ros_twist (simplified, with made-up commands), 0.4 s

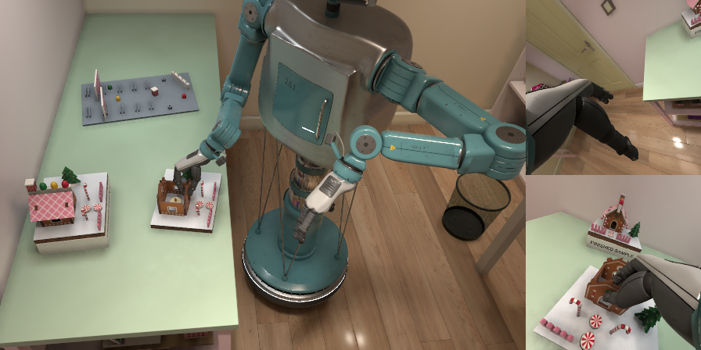R 449 -140 86, 28 21 -94, 63 -78 1, 1, tips 15 38 124, 21 54 125, 4 55 126. L 412 294 313, 0 0 -100, -100 0 0, 96, tips 15 12 123, 21 -106 124, 4 -106 125. Base. Camera 995 622 1162, -52 -44 -73, -69 72 6

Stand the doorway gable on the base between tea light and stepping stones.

right_twist: {linear: {x: -0.001, y: -0.001, z: -0.006}, angular: {x: 0.03, y: 0.01, z: 0.00}}
right_gripper: {position: 0.000}
right_thumb: {thumb_x: 0.003, thumb_y: 0.025, thumb_z: -0.012}
right_index: {index_x: -0.001, index_y: -0.012, index_z: -0.008}
right_middle: {middle_x: 0.000, middle_y: -0.009, middle_z: -0.004}
left_twist: {linear: {x: 0.000, y: 0.000, z: 0.000}, angular: {x: 0.00, y: 0.00, z: 0.00}}
left_gripper: {position: 0.096}
left_thumb: {thumb_x: 0.000, thumb_y: 0.000, thumb_z: 0.000}
left_index: {index_x: 0.000, index_y: 0.000, index_z: 0.000}
left_middle: {middle_x: 0.000, middle_y: 0.000, middle_z: 0.000}
cmd_vel: {linear: {x: 0.000, y: 0.000}, angular: {z: 0.000}}
